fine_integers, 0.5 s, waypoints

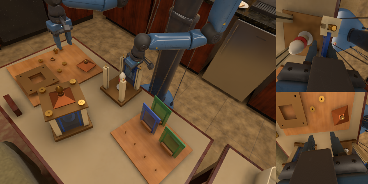R 499 -294 222, 0 0 -100, -100 1 0, 45. L 306 -19 107, -1 -21 -98, -100 3 0, 28. Base. Camera 847 386 765, -55 -33 -77, -64 75 13
49897,-29361,22168,22049,-22331,-42,4543,30641,-1936,10745,20717,-21443,2212,2849,0,0,0

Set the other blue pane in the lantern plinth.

49913,-29356,22162,22048,-22330,-43,4543,31400,-821,20956,20716,-21447,2210,2849,9,8,1
